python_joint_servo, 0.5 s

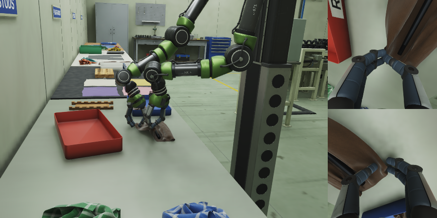R joints -14 28 34 25 -93 36, 496 -72 837, 0 0 -100, 88 -47 0, 19, tips 0 -19 145, 12 17 147, -12 17 147. L joints -17 2 82 14 -103 31, 453 98 890, 29 4 -96, -93 -24 -29, 0, tips 0 8 144, 12 0 145, -12 -1 146. Torso joints 830. Base. Camera 668 1257 1316, -22 -93 -29, -98 21 4
right.servo_j([-0.236, 0.480, 0.594, 0.443, -1.623, 0.626])
right.gripper.move(0.019)
right.move_thumb(0.000, -0.019, 0.145)
right.move_index(0.012, 0.017, 0.147)
right.move_middle(-0.012, 0.017, 0.147)
left.servo_j([-0.298, 0.038, 1.427, 0.238, -1.790, 0.546])
left.gripper.move(0.000)
left.move_thumb(0.000, 0.008, 0.144)
left.move_index(0.012, 0.000, 0.145)
left.move_middle(-0.012, -0.001, 0.146)
torso.move(0.830)
base.move(0.000, 0.000, 0.000)

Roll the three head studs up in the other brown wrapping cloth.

right.servo_j([-0.248, 0.449, 0.638, 0.448, -1.630, 0.642])
right.gripper.move(0.003)
right.move_thumb(0.000, -0.011, 0.146)
right.move_index(0.012, 0.008, 0.147)
right.move_middle(-0.012, 0.008, 0.147)
left.gripper.move(0.001)
left.move_thumb(0.000, -0.010, 0.133)
left.move_index(0.012, 0.012, 0.138)
left.move_middle(-0.012, 0.014, 0.137)
